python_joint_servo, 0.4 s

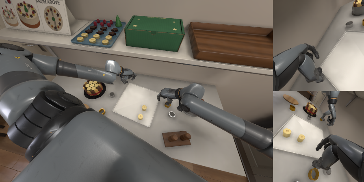R joints 53 51 -75 119 60 -44 4, 455 25 110, 1 0 -100, 23 97 0, 22, tips 16 20 124, 26 73 125, 6 44 75, -13 40 66. L joints 21 95 -58 124 34 -27 57, 490 320 106, 0 -1 -100, -97 26 0, 19, tips 17 -22 108, 26 -71 109, 6 -44 75, -13 -40 67. Torso joints 737. Base. Head 30 56. Camera 112 36 659, 48 28 -83, 50 -87 0
right.servo_j([0.923, 0.885, -1.311, 2.081, 1.040, -0.775, 0.075])
right.gripper.move(0.022)
right.move_thumb(0.016, 0.020, 0.124)
right.move_index(0.026, 0.073, 0.125)
right.move_middle(0.006, 0.044, 0.075)
right.move_ring(-0.013, 0.040, 0.066)
left.servo_j([0.359, 1.649, -1.012, 2.169, 0.585, -0.471, 0.996])
left.gripper.move(0.019)
left.move_thumb(0.017, -0.022, 0.108)
left.move_index(0.026, -0.071, 0.109)
left.move_middle(0.006, -0.044, 0.075)
left.move_ring(-0.013, -0.040, 0.067)
torso.move(0.737)
base.move(0.000, 0.000, 0.000)
head.move(0.525, 0.976)

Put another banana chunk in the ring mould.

right.servo_j([0.877, 0.625, -1.395, 2.032, 0.785, -0.857, 0.253])
right.move_middle(0.006, 0.044, 0.074)
left.move_middle(0.006, -0.044, 0.074)
left.move_ring(-0.013, -0.040, 0.066)
